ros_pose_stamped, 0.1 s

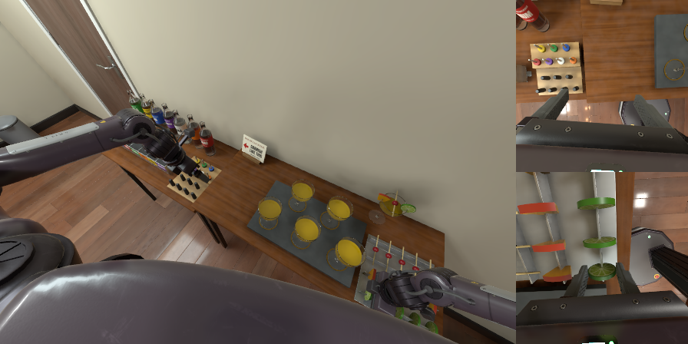R 245 -350 44, 0 0 -100, -96 27 0, 46. L 473 342 243, 27 -13 -96, -43 -90 0, 110. Base. Camera 125 17 819, 57 13 -81, 23 -97 0
right_pose: {position: {x: 0.2452, y: -0.3504, z: 0.0440}, orientation: {x: 0.606, y: -0.796, z: -0.001, w: 0.001}}
right_gripper: {position: 0.0458}
left_pose: {position: {x: 0.4732, y: 0.3423, z: 0.2426}, orientation: {x: 0.965, y: -0.216, z: 0.146, w: 0.034}}
left_gripper: {position: 0.1100}
base: {forward: 0.0000, left: 0.0000, turn_left: 0.000}

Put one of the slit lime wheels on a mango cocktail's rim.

right_pose: {position: {x: 0.2459, y: -0.3484, z: 0.0715}, orientation: {x: 0.609, y: -0.793, z: -0.001, w: 0.002}}
right_gripper: {position: 0.0447}
left_pose: {position: {x: 0.4735, y: 0.3421, z: 0.2426}, orientation: {x: 0.965, y: -0.216, z: 0.146, w: 0.034}}
base: {forward: 0.0001, left: 0.0002, turn_left: 0.000}
